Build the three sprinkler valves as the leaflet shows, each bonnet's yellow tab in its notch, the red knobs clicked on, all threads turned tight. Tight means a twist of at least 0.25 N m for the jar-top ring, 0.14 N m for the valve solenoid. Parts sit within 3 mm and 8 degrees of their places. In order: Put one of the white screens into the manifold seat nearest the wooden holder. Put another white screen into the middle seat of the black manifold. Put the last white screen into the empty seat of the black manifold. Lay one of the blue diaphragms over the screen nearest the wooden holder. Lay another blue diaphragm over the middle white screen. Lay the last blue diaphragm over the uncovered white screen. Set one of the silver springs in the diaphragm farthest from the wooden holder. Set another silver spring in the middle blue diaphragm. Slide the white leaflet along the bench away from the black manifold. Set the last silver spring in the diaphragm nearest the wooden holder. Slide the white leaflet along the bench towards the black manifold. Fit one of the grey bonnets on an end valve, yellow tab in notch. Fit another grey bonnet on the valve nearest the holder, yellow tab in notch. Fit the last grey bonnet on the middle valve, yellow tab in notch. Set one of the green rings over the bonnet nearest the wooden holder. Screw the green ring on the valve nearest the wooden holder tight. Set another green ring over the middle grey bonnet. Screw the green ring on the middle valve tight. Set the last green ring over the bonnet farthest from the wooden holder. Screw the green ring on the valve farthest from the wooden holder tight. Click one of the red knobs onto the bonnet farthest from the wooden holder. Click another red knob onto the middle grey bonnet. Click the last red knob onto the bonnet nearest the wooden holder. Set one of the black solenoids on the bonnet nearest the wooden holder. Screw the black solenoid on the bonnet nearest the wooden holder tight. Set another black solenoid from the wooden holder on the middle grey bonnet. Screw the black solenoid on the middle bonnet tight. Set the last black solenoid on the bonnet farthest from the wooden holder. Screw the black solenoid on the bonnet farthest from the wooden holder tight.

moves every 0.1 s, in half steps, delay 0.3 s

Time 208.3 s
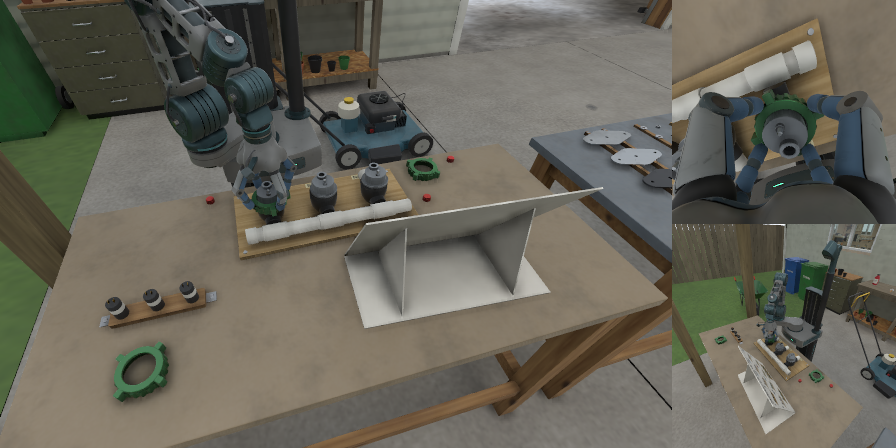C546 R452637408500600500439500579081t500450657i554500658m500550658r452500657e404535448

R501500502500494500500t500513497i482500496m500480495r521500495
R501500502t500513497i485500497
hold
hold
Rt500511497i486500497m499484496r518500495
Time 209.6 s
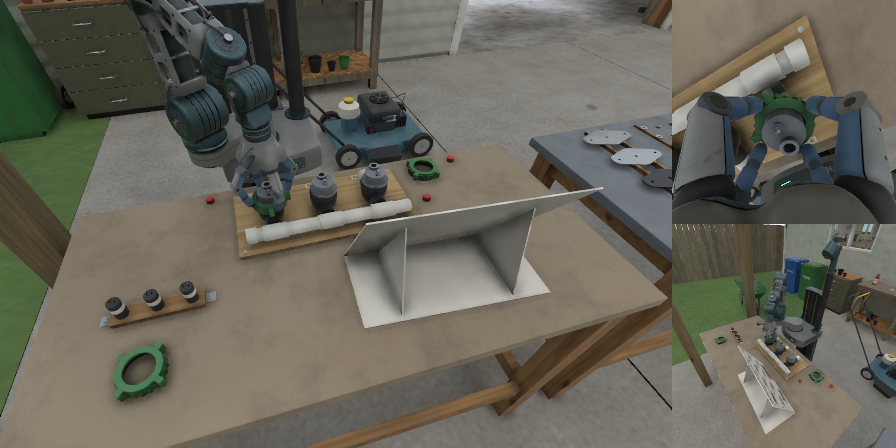C546 R452635409499600500446500584082t500449657i552500657m500551657r451500657e403536449

R457464414500536500500
R452482402500546500500
R453494397500552500500
R451504398498554501500
R449508399498556501500
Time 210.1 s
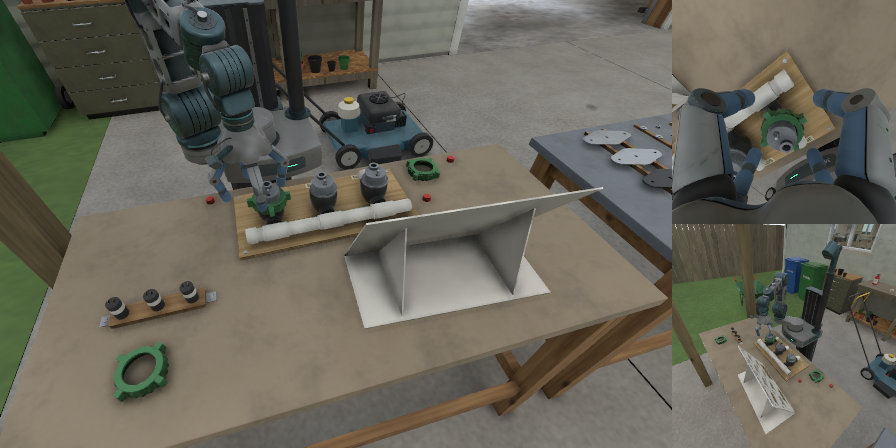C546 R445623395500600500463500593105t500438657i562500657m500562657r438500658e402535449

R451512398498556501500
R451516398498556501500
R451520401498556501500
R451524401498556501500
R452526400497556502500
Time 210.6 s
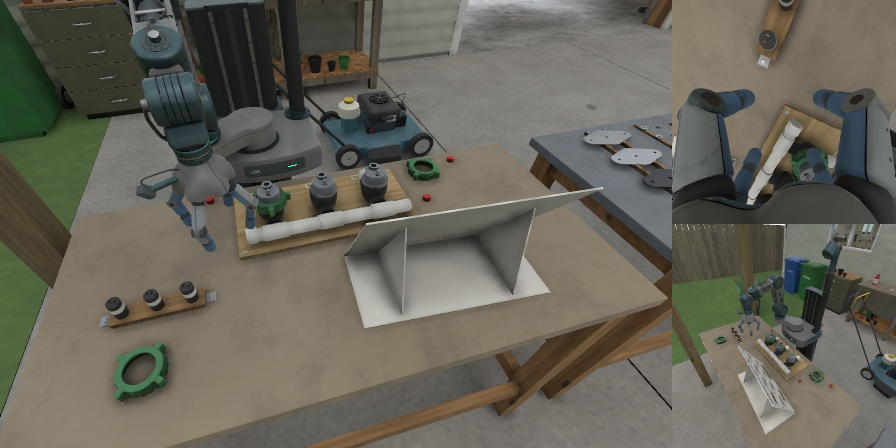C546 R432623368500600501512499599106t500438657i562500657m500562657r438500657e409537433

R454528399496556501500
R453528401497556499500
R453532401498554501500
R453536401498552501500
R456538405498550501500
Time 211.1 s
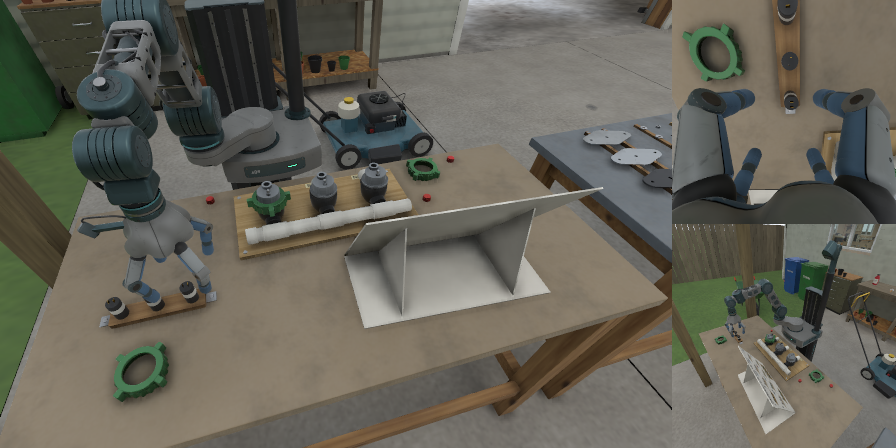C546 R419629341500600501560499580106t500438657i562500657m500562657r438500657e410545410

R461536416498544501500
R469534429496534501500
R479530451496526501500
R487522470498518501500
R496512486498508501500
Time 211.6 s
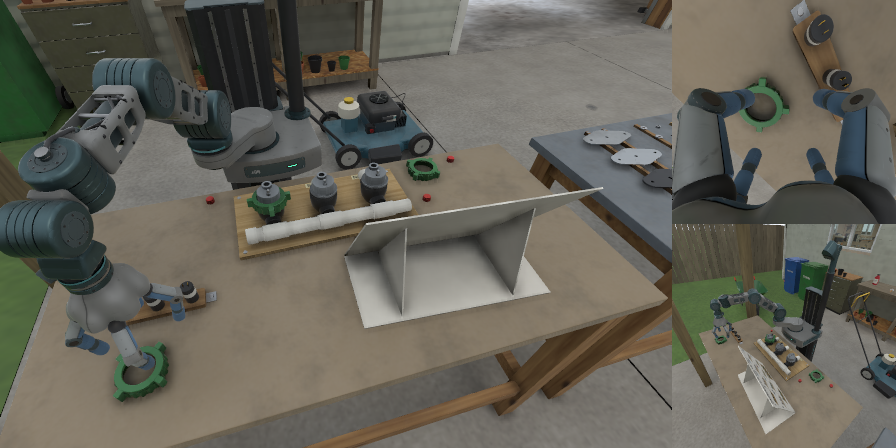C546 R406638317500600502590499544106t500438657i562500657m500562657r438500657e410564387

hold
hold
R502518499t500501500i498500500m500499500r501500500
R501538497t500505500i493500500m500493500r507500500
R499546498t500501500i499500500m500499500r501500500
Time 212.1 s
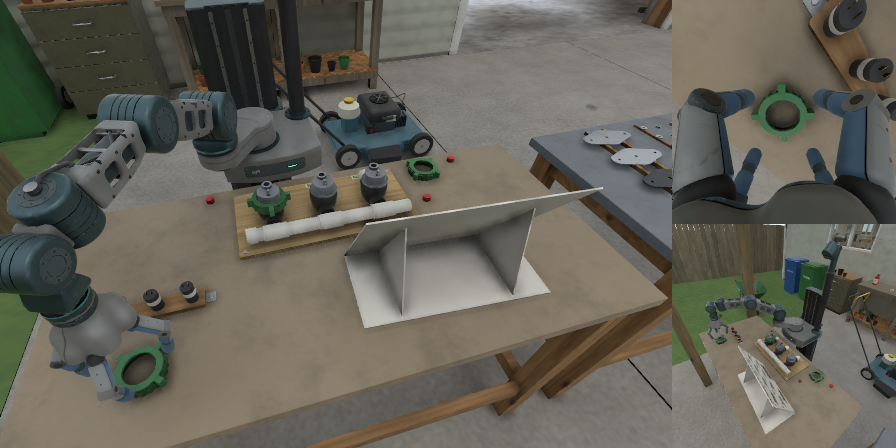C546 R403642309500600500595500531106t500438657i562500657m500562657r438500657e410573381

R499544498t500506500i492500500m500492500r508500500
R499534498t500500501i501500500m500501500r499500500
R499520498
R500508500t500498500
hold
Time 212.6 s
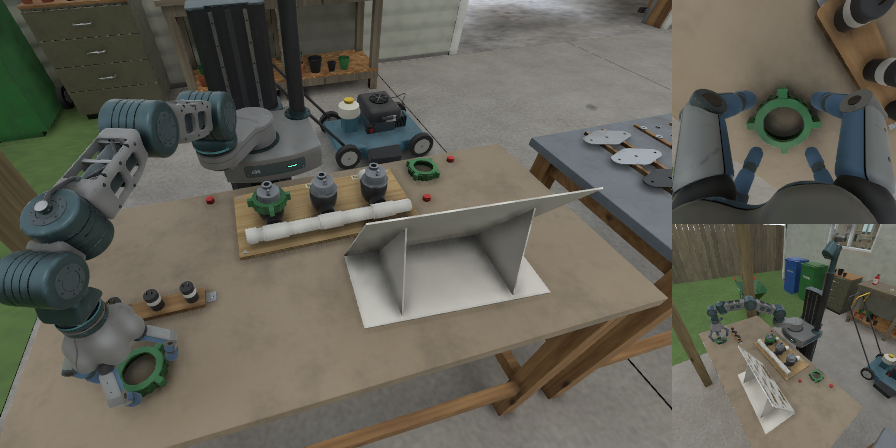C546 R403651309500600500595500532099t500441657i558500657m500558657r442500658e410575380

hold
hold
Rt500512500i488500500m500488500r512500500
hold
Rt500511500i488500500m500488500r512500500
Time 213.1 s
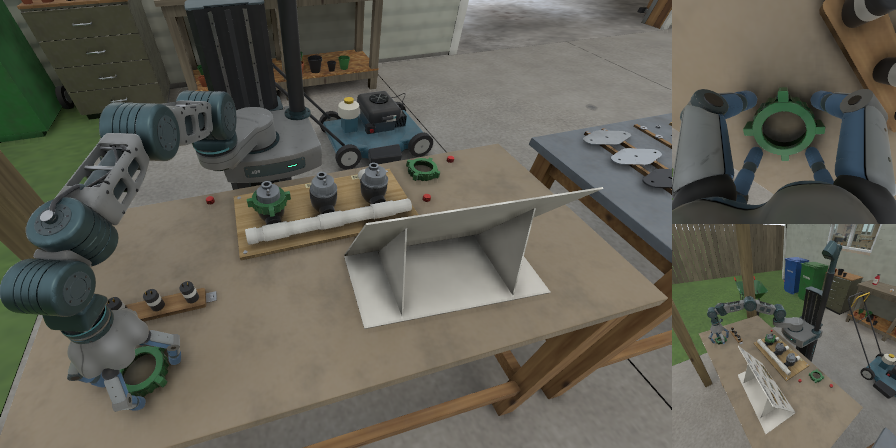C546 R403654309500600500595500532100t500440657i559500657m500559657r441500658e410576380

Rt500501499i496500499m500496499r503500499
Rt500506499i489500498m500489498r510500498
Rt500511497i482500496m500482496r518500496
Ri482500496m500482496
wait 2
R500486500
R502468503
